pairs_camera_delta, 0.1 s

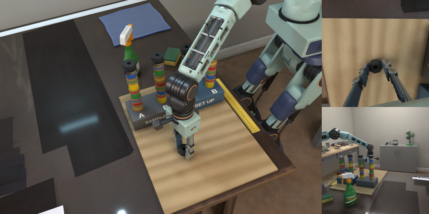R 78 138 950, 8 68 73, -59 -56 58, 42. Camera 834, -8 -67 -74

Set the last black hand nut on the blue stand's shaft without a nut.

position x=+4 y=-30 z=-15 rotation rx=-0.5 ry=-4.0 rz=-4.4 grip=-9
